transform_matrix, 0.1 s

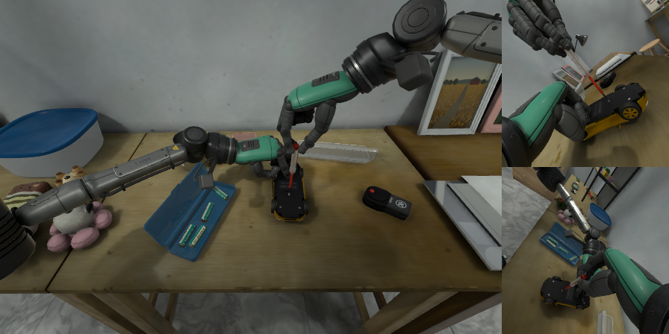R 553 -47 177, -2 11 -99, 19 98 10, 1, tips 16 39 124, 24 57 126, 6 53 125, -10 43 56, -22 41 51. L 607 -37 50, 11 -59 -80, -11 80 -60, 0, tips 21 -44 80, 17 -50 125, 6 -44 74, -10 -40 66, -22 -39 60. Base. Head 5 25. Camera 222 7 418, 74 7 -67, 8 -100 -2
right matrix: -0.981 0.192 -0.021 0.553 0.188 0.976 0.106 -0.047 0.041 0.100 -0.994 0.177; gripper: 0.001; thumb: 0.016 0.039 0.124; index: 0.024 0.057 0.126; middle: 0.006 0.053 0.125; ring: -0.010 0.043 0.056; little: -0.022 0.041 0.051
left matrix: -0.988 -0.111 0.106 0.607 -0.153 0.796 -0.586 -0.037 -0.019 -0.595 -0.803 0.050; gripper: 0.000; thumb: 0.021 -0.044 0.080; index: 0.017 -0.050 0.125; middle: 0.006 -0.044 0.074; ring: -0.010 -0.040 0.066; little: -0.022 -0.039 0.060
base: 0.000 0.000 0.000
head: 0.081 0.429

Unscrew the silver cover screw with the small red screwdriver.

right matrix: -0.999 -0.025 -0.043 0.554 -0.029 0.995 0.099 -0.046 0.040 0.100 -0.994 0.175; gripper: 0.000; thumb: 0.017 0.048 0.121; index: 0.022 0.048 0.122; middle: 0.006 0.053 0.124; ring: -0.011 0.043 0.056
left matrix: -0.988 -0.111 0.105 0.607 -0.152 0.797 -0.585 -0.037 -0.019 -0.594 -0.804 0.048; thumb: 0.021 -0.044 0.081; index: 0.016 -0.053 0.125
head: 0.078 0.429
